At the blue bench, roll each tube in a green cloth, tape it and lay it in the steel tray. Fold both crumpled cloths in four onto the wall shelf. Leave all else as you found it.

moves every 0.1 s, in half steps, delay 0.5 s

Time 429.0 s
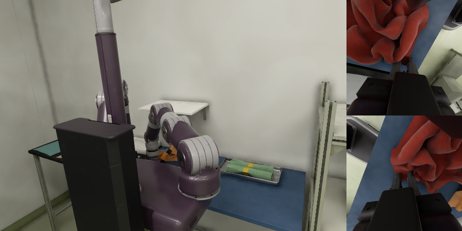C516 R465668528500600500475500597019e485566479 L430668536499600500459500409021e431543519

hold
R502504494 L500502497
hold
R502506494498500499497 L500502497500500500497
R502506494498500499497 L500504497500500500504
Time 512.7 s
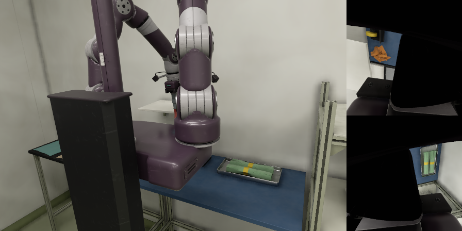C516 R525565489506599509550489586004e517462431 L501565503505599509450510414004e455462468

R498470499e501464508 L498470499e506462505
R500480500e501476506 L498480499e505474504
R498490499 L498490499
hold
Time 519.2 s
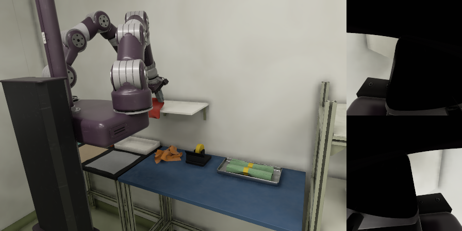C516 R479572572521591536546458578004e465474497 L456572585522590537454543422004e416466527

R525506538505500497500 L523506539505500497500
R522508533505500497500 L521508535
R519510528 L519510528
R515512523 L514514521
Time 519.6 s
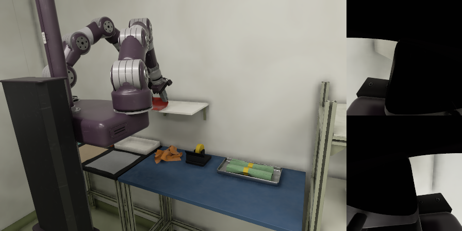C516 R485574581524589540545454576004e467480501 L462574595523588540455547424004e419472531

R510516516 L510516516
R508514509 L508514509
R505510504 L505510504
L501506498501500498500
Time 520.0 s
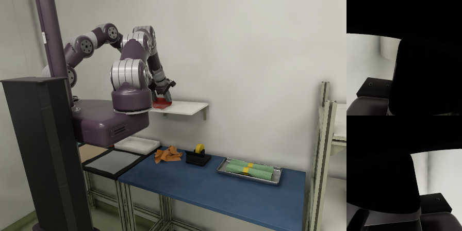C516 R490577589525587543544451575004e470487506 L467577603525587542456549425004e422478536

R501500498
hold
hold
R500498500500500500510 L500498500500500500504
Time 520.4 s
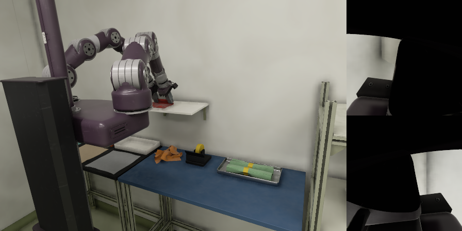C516 R492580593525587543544450575004e471493508 L469580607525587542456549425004e423483539

R500496500500500500512 L500494500500500500512
R502492501 L502492501
R503490503500500500510 L503490503500500500510
R505488504 L505488507
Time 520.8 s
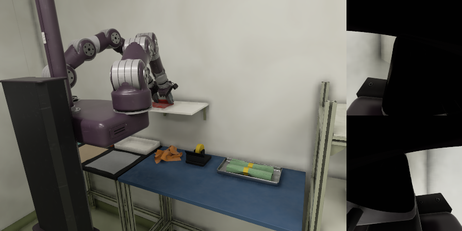C516 R492580593525587543544450575004e471494509 L469580607525587543456550425004e424484539

R506490505501500498504 L505490507503500500504
R507490508 L507490508
R507492511 L508492509
R509494515 L510492513
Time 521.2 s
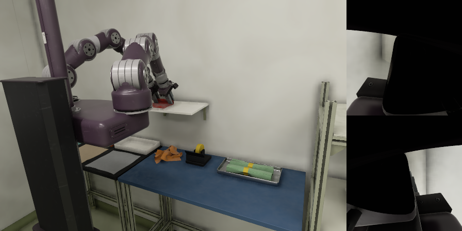C516 R493580594525587543544450575026e471494509 L469580608525587543456550425026e423484539

R512496517503500500500 L512494517501498498500
R512494514 L510494516
R510490510 L508492512503500500500
R505486504503500500500 L505486504504502498500
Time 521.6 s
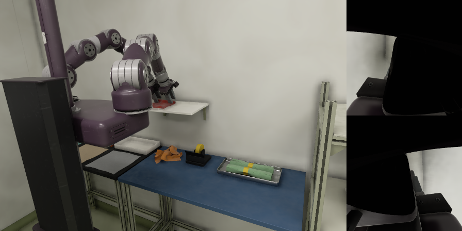C516 R494578596526586543543450575030e472495510 L471578610525586544456550426030e424485540

R500478497504500498500 L501478498
R496466492 L498466493
R495460491501500498500 L496460489501498498500
R494456485 L493456487
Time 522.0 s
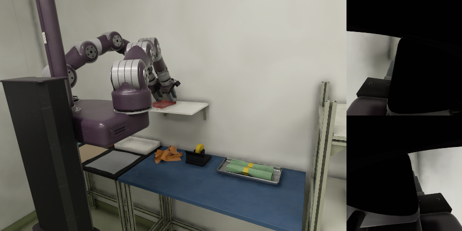C516 R497577600526586544543449574030e473499511 L473577614525586544457551426030e425487541

R492458481 L491456482500500500500
R487454474499500502500 L487456474497500503500
R484454469496500502500 L485456470
R484460472496500502500 L484460472496500502500
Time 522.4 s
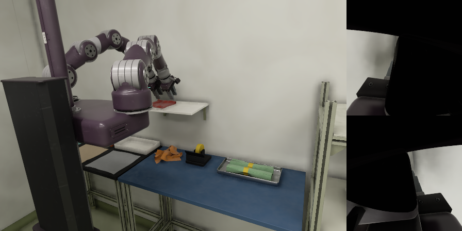C516 R496572600526585546543447573030e473496510 L473572614527585546457553427030e424485540

R488472477496500502500 L486470476
R493484487 L493484487
R498494493 L499496494499500502500
hold
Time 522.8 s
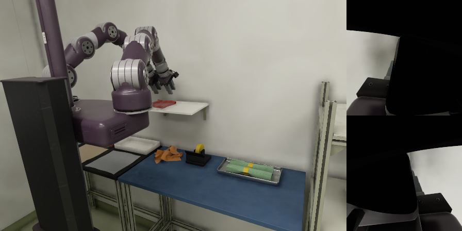C516 R494562596526585545543448574030e471485505 L471562609526585545457552426030e421475535

hold
hold
hold
L497496495
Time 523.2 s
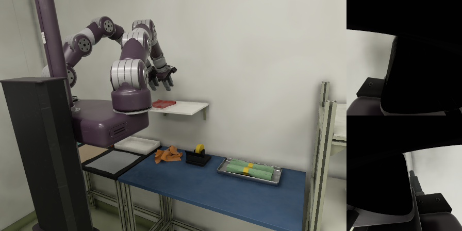C516 R492558593525586544543450575030e471481503 L469558606526586544457551425030e419471533

R499498494
R499498494
L500498497
R500498497
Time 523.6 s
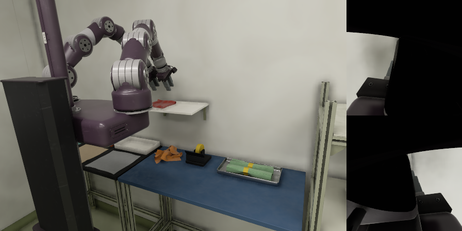C516 R492558593525586543544450575030e471481503 L469558607525586544457550425030e419471533

hold
R496496486500500500497 L496496486500500500497
R489496466 L488496467
R481494441500500500494 L481494441500500500494
R475494416 L474492417
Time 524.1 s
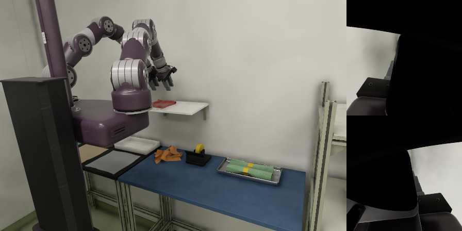C516 R492558593525586543544450575030e470481503 L469558606525586544457550425030e419471532

R472494403500502500494 L471494405500500500494
R475496400 L472498401
R478502403500500500495 L474502402499500502495
R480510404 L477510404
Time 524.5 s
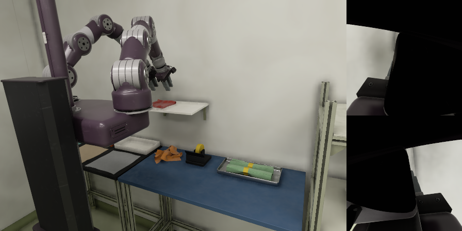C516 R491558589525586543543450575020e470478501 L467558602525586544457550425020e418469531

R482520404497500500497 L478520406
R484528402 L480530404
R486530412497502500495 L483530412500500500491
R490526430 L487526430
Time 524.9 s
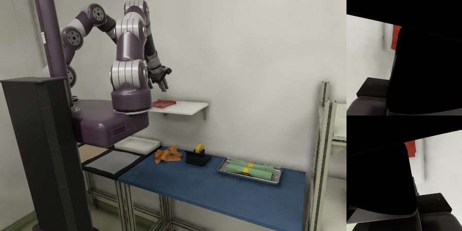C516 R485557569526586544544449574009e467466490 L461557583526586544457551426009e414460520

R495518455 L492520455
R499510482500500500500
hold
hold
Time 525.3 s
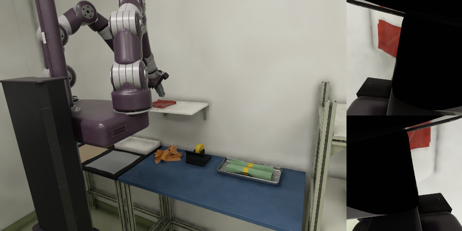C516 R481561549525586544543449575000e465460477 L457561563525586544457551425000e408459507

hold
L498498496
hold
R498502496 L498502496
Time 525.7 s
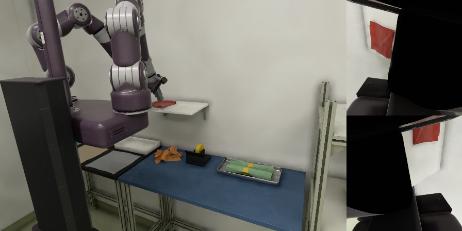C516 R480565541525586544544449574000e464461471 L456564556525586544457551426000e405463501

R500510497e500510503 L500512497e502512501
R498520499e500520503 L500520500e502522501
R498530499e500528503 L500528500e502528501
R500538497e500536503 L498536499e502536501
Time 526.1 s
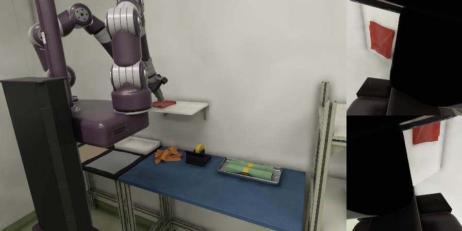C516 R480565541525586543544450574000e465461471 L456565556525586544457551425000e405463501

R500542497e500542503 L498542496e502542501
R500540497e500542500 L498540496e500542500
R500538497e500540500 L500540497e500542500
R500538497e500540500 L500538497e500542500
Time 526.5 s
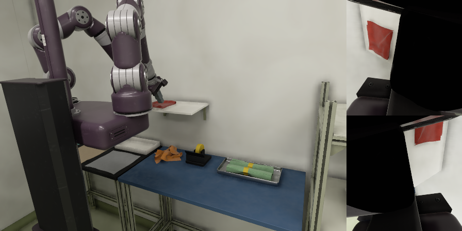C516 R480569541525586543544450574000e464465472 L456569556525586544457550425000e405467501

R498538499e500540500 L500538497e500540500
R498538499e500540500 L498538499e500540500
R498536499e500540500 L498538499e500540500
R500538497e500540500 L500538497e500540500
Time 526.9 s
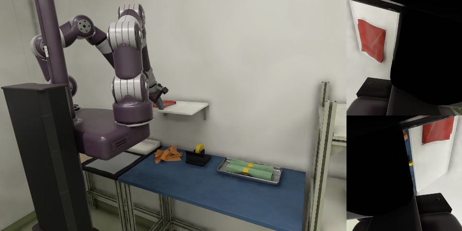C516 R480578541525586543544450574000e465474472 L456578556525586544457551425000e406476501

R500538497e500540500 L500538497e500540500
R500538497e500540500 L498536496e500540500
R498536499e500538500 L498536496e500538500
R498536499e500538500 L498536499e500538500
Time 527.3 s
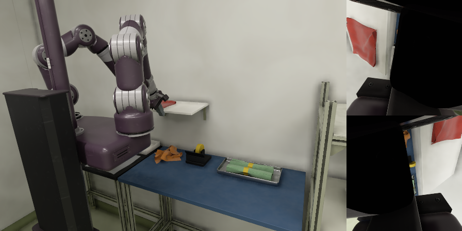C516 R480586541525586543544450574000e465480473 L456586556525586544457551425000e406482501

R500536497e500538500 L498536499e500540500
R500536497e500538500 L500536497e500538500
R500536497e500538500 L500536497e500538500
R500536497e500538500 L500536497e500538500
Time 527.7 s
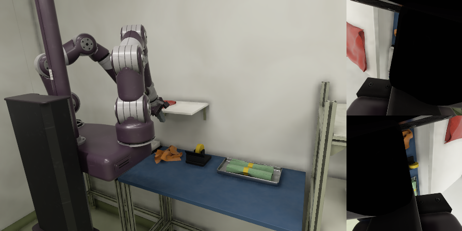C516 R480595541525586543544450574000e465491473 L456595556525586544457551425000e406493501

R500536497e500538500 L498536499e500538500
R498536499e500538500 L498536499e500538500
R498538499e500540500 L498538499e500540500
R497538497e500540500 L500538497e500540500
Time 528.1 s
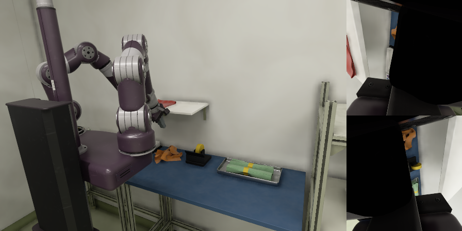C516 R480604541525586543544450574000e465499473 L456604556525586544457551425000e406501501

R500538497e500540500 L500538497e500540500
R500536497e500538500 L500538497e500538500
R500536497e500538500 L500536497e500538500
R498536499e500538500 L498536499e500538500
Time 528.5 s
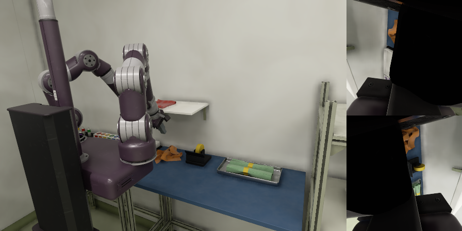C516 R480611541525586543544450574000e465505473 L456611556525586544457551425000e406507501

R498536499e500540500 L498536499e500538500
R498538499e500540500 L498536499e500538500
R500536497e500538500 L500536497e500538500
R500530497e501534498 L500530497e500534500
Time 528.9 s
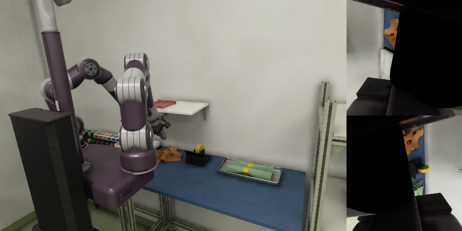C516 R480619541525586543544450574000e465514473 L456619556525586544457551425000e406516501

R500522497e501528496 L500522497e500526497
R500514497e500518497 L498514499e498518499
hold
Re500502500 Le500502500
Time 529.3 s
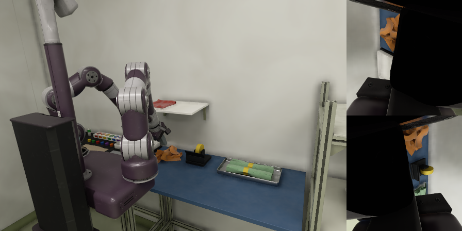C516 R480628541525586543544450574000e465522472 L456628556525586544457551425000e406524501

hold
hold
R500500500 L501500498
R507510513 L505510504499500502500
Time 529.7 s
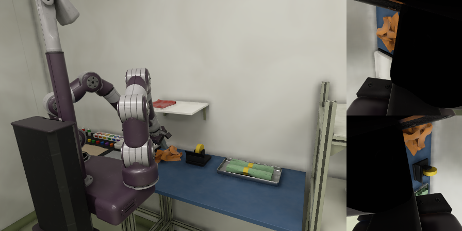C516 R480632541525586544544450574000e465528472 L456632556525586544457551425000e405530501

R516522528 L508524512
R526536547 L514540521497500500500
R532544559501500498500 L517550527496500502500
R535546562 L519552528
R532544556504498498500 L517550527497502503500
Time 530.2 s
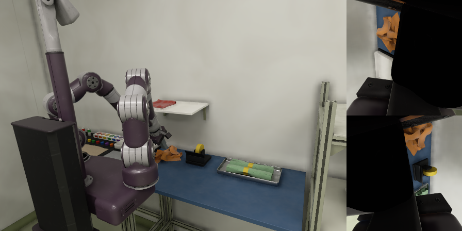C516 R480632541525586543544450574000e465528472 L456632556525586544457551425000e405530501

R530542549 L515546523496502502500
R526540547504500498500 L514542521497500500500
R525538543 L512540517497500500500
R521536538 L510538516
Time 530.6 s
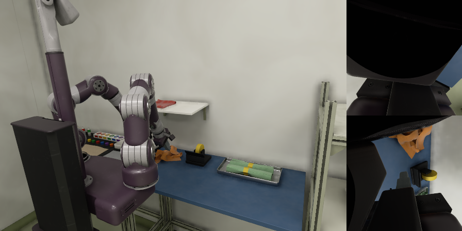C516 R486641552526586543544450574000e468538485 L459641561524588541456548424000e413538509

R518536535 L509536515499500502500
R516534531504500498500 L508532512499500502500
R516532525 L507530511499500502500
R514530524 L505528509497500500500
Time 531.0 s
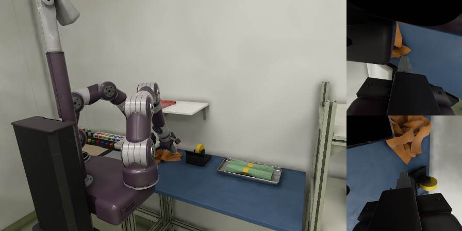C516 R492649562526586544543448574000e471546492 L462651566523589539455545423000e418543515

R512530520 L505526509497500500500
R509528518 L505526507
R506520512504500498500 L503518503499500502500
R502512507 L502510501
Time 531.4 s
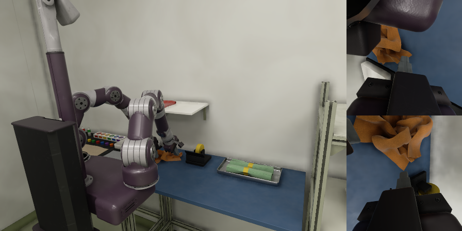C516 R497658571527585546543447573000e474557499 L464660569521590537454543422000e423551520

R500506500
hold
hold
hold
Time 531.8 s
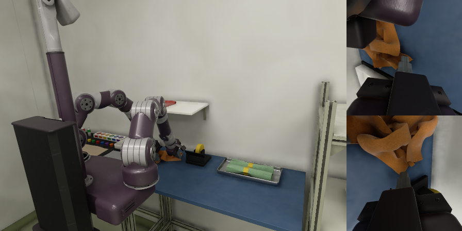C516 R499665575527585546543447573000e475563503 L465665571521591535454541421000e425555523

hold
R500498500
R500500500 L500500500
R500500500
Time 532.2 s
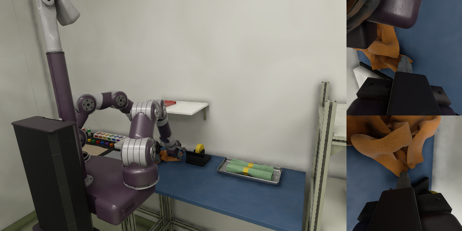C516 R499667576528584547543446572000e475566503 L466667572520591535454540421000e426556524

hold
hold
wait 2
R498500499 L498502499
R498504499
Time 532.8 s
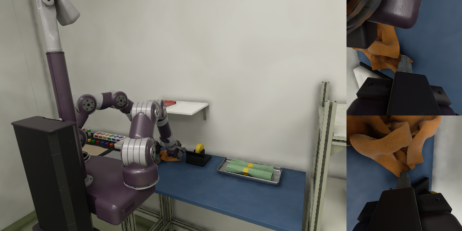C516 R500667576528584547543446572000e475566503 L466667572520591535454540421000e426556525

R500504497 L500504497
R500504497 L500504497
R500504497
R498506493497500500500 L497504495
R495506483496500502500 L490504490496500502500
R491506467495500503500 L484504482495500503500
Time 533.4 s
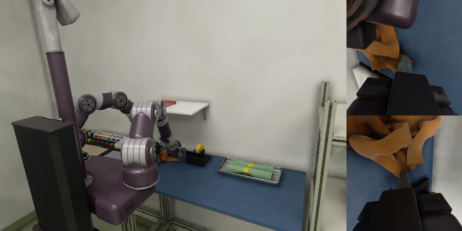C516 R500667576528584547543446572000e475567503 L466667572520591535454540421000e426557525

R487506456491500505500 L479504475493500505500
R485506449488500506500 L473504470493500505500
R484506446488500506500 L473504470492500504500
R483506445489500507500 L474504469491500505500
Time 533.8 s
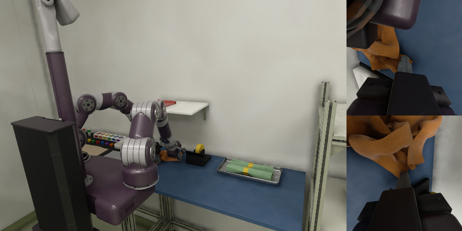C516 R499668576528584547543446572000e475567503 L466668572521591535454541421000e426557524

R484506446488500508500 L474504469491500505500
R484506446487500507500 L474504469492500507500
R484506446488500506500 L474504469492500507500
R483506445488500506500 L474504469492500504500
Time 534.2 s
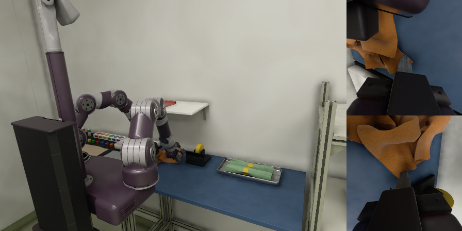C516 R497668569525587543544451575000e475563501 L462668568518593532453536420000e425554524

R484506443487500507500 L475504467492500504500
R484506443487500507500 L475504467491500505500
R484506446488500508500 L477504468491500505500
R484506446487500507500 L477504468491500505500
